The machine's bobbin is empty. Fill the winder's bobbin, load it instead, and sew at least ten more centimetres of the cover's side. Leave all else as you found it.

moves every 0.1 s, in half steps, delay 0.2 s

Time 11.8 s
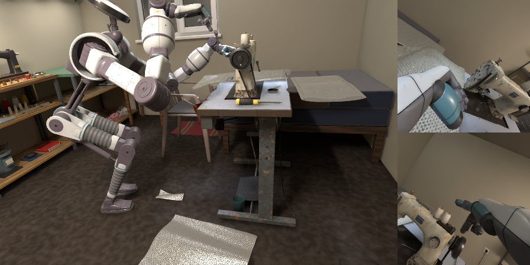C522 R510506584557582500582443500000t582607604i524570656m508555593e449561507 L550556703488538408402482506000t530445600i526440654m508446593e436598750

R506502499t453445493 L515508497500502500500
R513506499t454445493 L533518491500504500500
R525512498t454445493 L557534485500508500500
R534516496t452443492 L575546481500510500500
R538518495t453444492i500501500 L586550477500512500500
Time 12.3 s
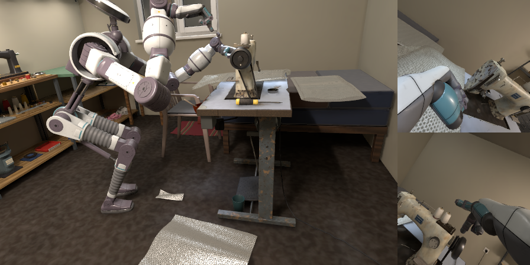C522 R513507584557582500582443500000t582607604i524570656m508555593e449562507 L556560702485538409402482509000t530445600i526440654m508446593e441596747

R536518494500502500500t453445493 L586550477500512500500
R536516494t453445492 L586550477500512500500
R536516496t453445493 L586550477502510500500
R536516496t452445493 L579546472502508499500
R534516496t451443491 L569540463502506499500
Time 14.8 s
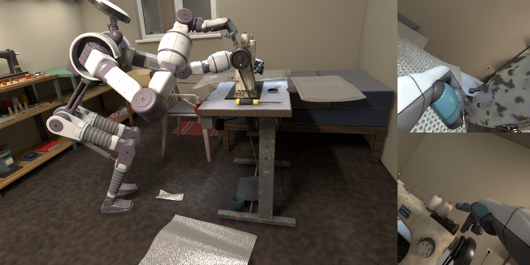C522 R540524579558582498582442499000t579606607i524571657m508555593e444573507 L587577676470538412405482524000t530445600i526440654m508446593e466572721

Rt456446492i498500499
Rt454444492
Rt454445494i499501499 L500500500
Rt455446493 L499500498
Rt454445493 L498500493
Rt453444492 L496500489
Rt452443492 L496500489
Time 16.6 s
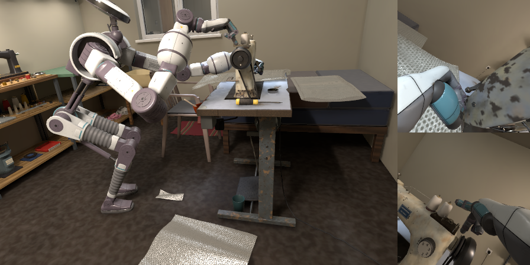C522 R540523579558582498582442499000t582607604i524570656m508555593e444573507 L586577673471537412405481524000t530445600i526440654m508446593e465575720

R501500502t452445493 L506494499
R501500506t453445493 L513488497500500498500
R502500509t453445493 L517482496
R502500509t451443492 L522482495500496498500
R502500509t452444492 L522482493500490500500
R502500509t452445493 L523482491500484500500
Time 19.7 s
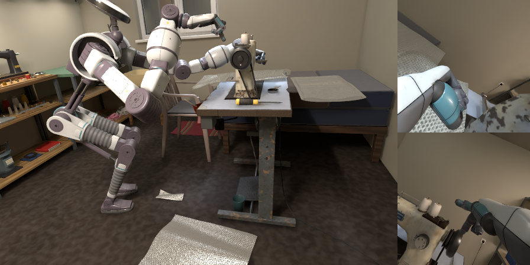C522 R524519564559581501578443476000t582607604i525567656m508555593e433574499 L589564687495540408402480497000t530446600i526440653m508446593e460579730

R511564412521526489500t453445493i500502500 L412498522504494507500e440556552
R510572422520522486500t452445493i500502500e429602522 L414496516503494505500e442550546
R507582430520520484500t451443491i500502500e431628549 L414496508503492505500
R503592435523518483500t452445493 L415498502503492505500
R496596439525514481500t452445493 L412502491505492505500
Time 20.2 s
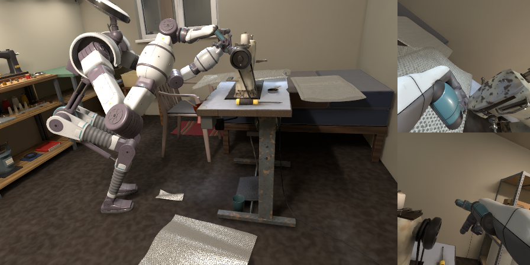C522 R526534543568573504565443450000t582607604i525568656m508555593e414594500 L568563692500543410404476488000t530446600i526440654m508446593e444595743

R487600443525510479500t452445492 L410504481505492505500
R475604451526506477500t452445493 L410510470503492503500
R467606459528504478500t450443492 L414516465501492502500
R456606467529500480500t450443492 L417522460500494502500
R449604473529498480500t455446490e363570584 L418524458500496500500
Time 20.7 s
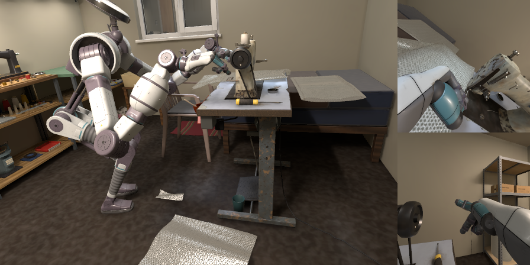C522 R523555531579560513553446435000t581607604i524568656m508555593e385622516 L548564689506546411406474480000t530446600i526440654m508446593e429607748

R441600480529496482500t459448486i500498499 L420526456498498500500
R435596489531494483500t459447487 L420528456498498500500
R429590495532492485500t454445491i499501499 L422530457496498499500
R426588501532490487500t454445493 L423532459495498497500
R424582509531490491500t454445493 L423534461493498496500
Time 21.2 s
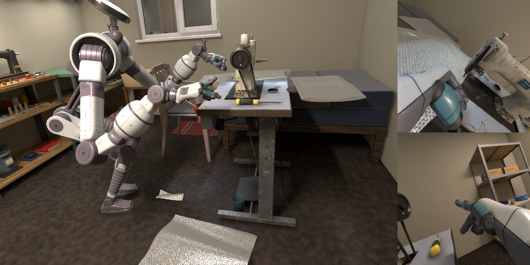C522 R508582527586539532548458423000t582607604i525567656m508555593e350634535 L527571678511545411407474475000t530446600i526440654m508446593e414619748

R422580516530490493500t454445493e373472525 L423536461493498494500
R421574528532492495500t452443492e379468525 L422536463491496494500
R423570539532494497500t452443492 L422536465489496493500
R432562554531498501500t453445493 L422540467487496493500
R442554570531502507500t453445492i499502500 L421540471486496490500e377548454
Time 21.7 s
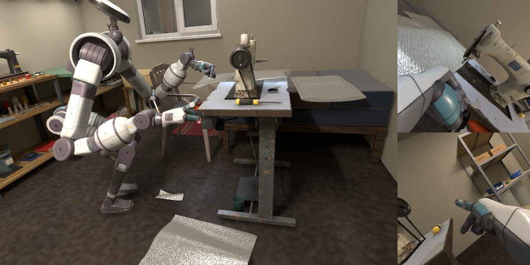C522 R490599532586525545551475418000t582607604i524568656m508555593e319629545 L509579669516539409406477473000t530446600i526440654m508446593e392631743

R461542577526506510500t453445493i500502500 L427538476484496488500e377542454
R483526570518510510500t451443492 L441530482486496490500e392530460
R499512549508510508500t451443492 L464520489489498493500e429516477
R503502523503504505500t452445493
Rt453445493 L499504498498500500500
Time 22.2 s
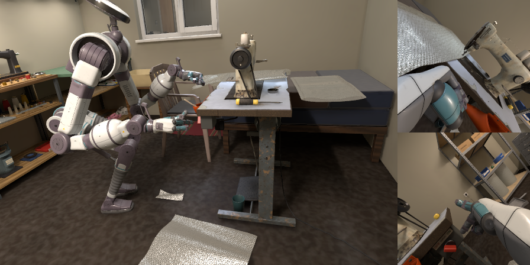C522 R479610548587519545547496412000t582607604i524568656m508555593e313634575 L492587663523526406406482472000t530446600i526440654m508446593e366640733

Rt453445493 L500500498
Rt451443492
R506502501t452444492
R522508509t452445493
R537516517t453445492
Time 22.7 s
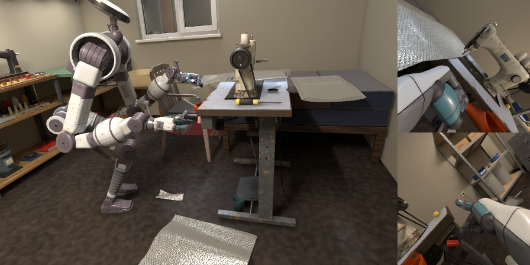C522 R480610550587520545546497412000t582607604i524568656m508555593e313634576 L491587662523525406406482472000t530446600i526440654m508446593e365640733

R534520522501502502500t452445493
R524520522t452445493e519510515
R512520519t450443491e502502499
R507518514t452445493e496498491
R505518515t452445493e496498499
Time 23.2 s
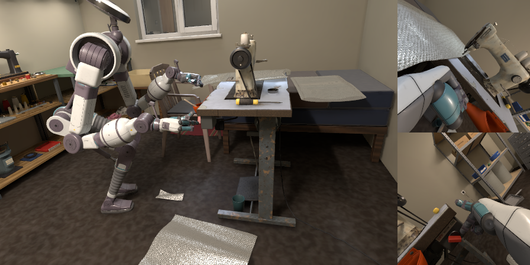C522 R486614554587521544546498411000t582607604i524568656m508555593e320637580 L491587663523525406406482472000t530446600i526440654m508446593e365640733

R505514515t452445492e496498499
R505514515500498500500t452445493i501497499e497498497
R505508515t450443491i502495498e499500496
Rt450443491i502493499e499500496
Rt452445492i502493498
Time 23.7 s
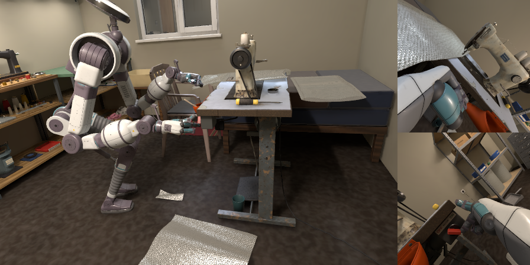C522 R487618557587521545546498411000t581607604i524569656m508555593e319637579 L491587662523525406406482472000t530446600i526440654m508446593e365640733

Rt452445493i502490497
Rt452445493i502487496
Rt453444489i501488496
R499494498t460448486i501484495
R497494487t461448484i501486495
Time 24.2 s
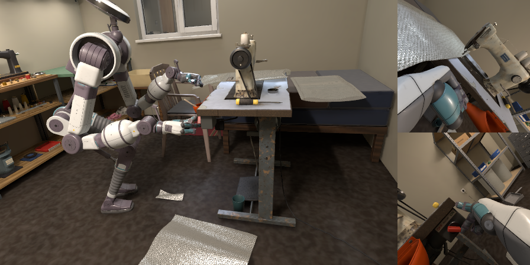C522 R488619558587521545546498411000t574604611i525569656m508555593e319637579 L491587662523525406406482472000t530446600i526440654m508446593e365640733

R495488478t458446486
R494480472499500498500t456446492i501485494
R496476481t455445492i499497499
R499476496t453444492i500492497
R502488509t453443492i498506502
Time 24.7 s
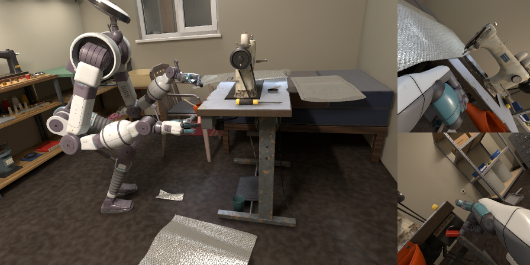C522 R487616554587520545546497411000t581607604i526558653m508555593e318636574 L491587662523525406406482472000t530446600i526440654m508446593e365640733

R501498513t454445493i498509502
R501506513t454445492i498510503
R499508512t454445493i500499500
R500508510t454445493i500496499
R500506508t452443491i501493498
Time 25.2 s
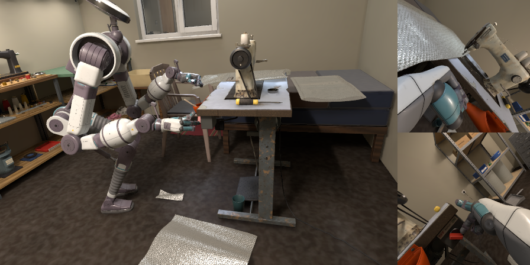C522 R487614556587521545546497411000t581608604i524572657m508555593e319637577 L491587662523525406406482472000t530446600i526440654m508446593e365640733

R500504508t453445493
R501504506t453445493i502487497
Rt454444492i502489497
Rt453445493i502487496
Rt451443492
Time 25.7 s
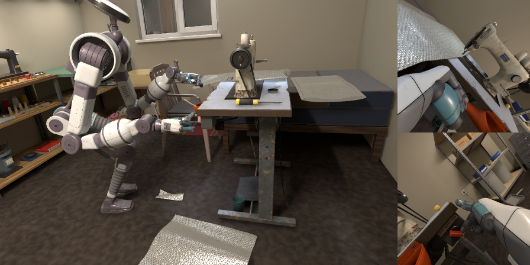C522 R487615557587520544546497411000t581607604i524572657m508555593e318637578 L491587662523525406406482472000t530446600i526440654m508446593e365640733

Rt451443492
Rt456446491i502488496
R502504509t460448486i502486496
R502506511t459448488i502485495
R503508515t456446492i501483494
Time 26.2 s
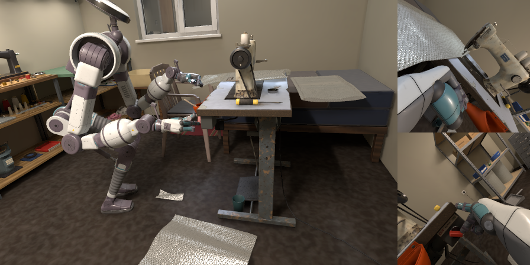C522 R487615556587520544546497411000t579606607i524570656m508555593e319637578 L491587662523525406406482472000t530446600i526440654m508446593e365640733

R503508515t453444492i502482494
Rt453444492
Rt454445493i502483494
Rt454445494i501488495
Rt454445493i502487495
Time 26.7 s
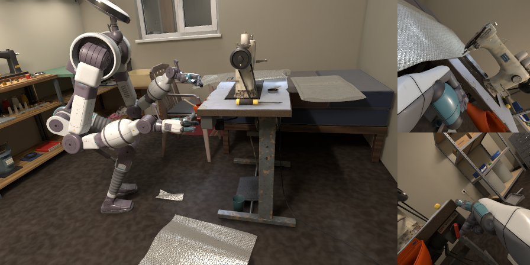C522 R487616558587520544546497411000t582607603i526561654m508555593e319637580 L491587663523525406406482472000t530446600i526440654m508446593e365641733

Rt452443492
R490502498t453444493
R476506488t453445493
R462510468t453445493
R455514446t453445493i499503501
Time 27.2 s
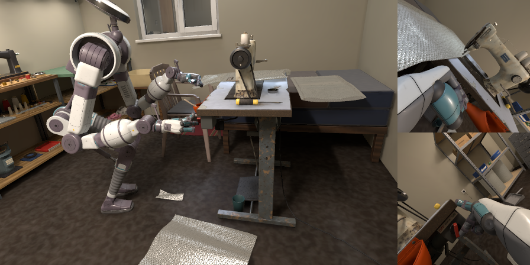C522 R485617558587521545546497411000t582607603i526558653m508555593e316636579 L491587663523525406406482472000t530446600i526440654m508446593e365640733

R457514440t451443492i499507502
R465510448t451443492i499506502
R479506468t453445493
R491502486t453445493i500502500
Rt453444492i500502500
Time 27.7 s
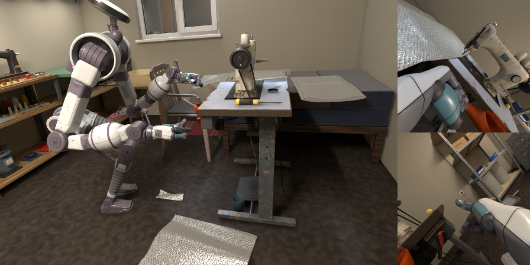C522 R476620546587520545546497411000t581607603i524569656m508555593e305628567 L491587662523525406406482472000t530446600i526440654m508446593e365640733

Rt453445493i501500500
Rt451443492i500499500
R500502500t451443492i500498500 L500502500
R500508500t453445493i500497499e500506498 L500508500e499506504
R500520500t453445493i501498500e501516504 L500520500e500516508
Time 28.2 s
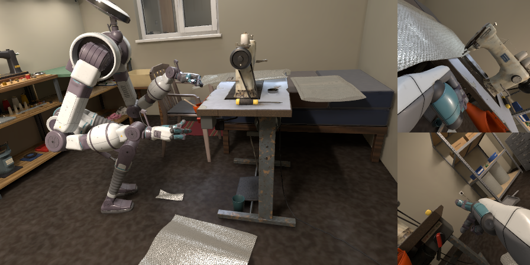C522 R476620545587520545546497411000t581607604i524571657m508555593e305628567 L491587662523525406406482472000t530446600i526440654m508446593e365640733

R500532500t451443492i501498500e504530511 L500534500e502530509
R500542500t453445493e505542515 L502544500e502542507
R500552500500500502500t455445490i500498499e503546515 L502552500e502548507
R500560498t460448486i500497499e503546515 L502558500e498550508
R500556500t459447484i499497499e504544511 L500556500e499550506
